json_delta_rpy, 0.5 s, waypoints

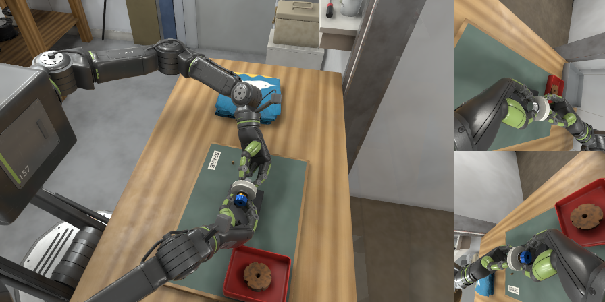R 590 28 93, -13 97 -19, 82 0 -57, 27, tips 16 27 124, 24 70 126, 6 68 125, -10 42 57, -22 41 51. L 593 96 94, -17 -97 -16, -68 0 74, 15, tips 15 -32 123, 24 -62 125, 6 -62 124, -10 -43 56, -22 -42 51. Base. Camera 664 -398 742, -16 65 -74, 97 25 1

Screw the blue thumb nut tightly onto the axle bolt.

{"right": {"position": {"x": -1.3, "y": 1.8, "z": 0.5}, "rotation": {"roll": -4.9, "pitch": -43.4, "yaw": 3.0}, "grip": 0.25, "thumb": {"thumb_x": -0.1, "thumb_y": 0.8, "thumb_z": 1.0}, "index": {"index_x": 0.0, "index_y": -6.0, "index_z": 0.0}, "middle": {"middle_x": 0.0, "middle_y": 1.1, "middle_z": 1.1}, "ring": {"ring_x": 0.0, "ring_y": -2.0, "ring_z": 9.4}, "little": {"little_x": 1.0, "little_y": -2.0, "little_z": 8.8}}, "left": {"position": {"x": 2.6, "y": -0.9, "z": -0.1}, "rotation": {"roll": -0.5, "pitch": 41.7, "yaw": -0.4}, "grip": 0.00, "thumb": {"thumb_x": 1.1, "thumb_y": -15.6, "thumb_z": -5.5}, "index": {"index_x": -1.7, "index_y": 7.7, "index_z": -2.2}, "middle": {"middle_x": -0.4, "middle_y": 8.6, "middle_z": -3.4}, "ring": {"ring_x": -0.2, "ring_y": 0.2, "ring_z": -0.1}, "little": {"little_x": 0.5, "little_y": 0.4, "little_z": 0.2}}}
